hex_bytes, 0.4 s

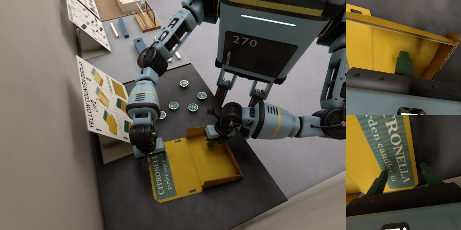R -113 749 301, 6 100 1, -97 6 -23, 79. L 132 749 361, -26 96 -7, 94 26 23, 0. Base. Camera 1551, -4 82 57, 100 4 0

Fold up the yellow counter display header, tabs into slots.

8047EB86F8027FC7F247080081D882800800800FFF800800800
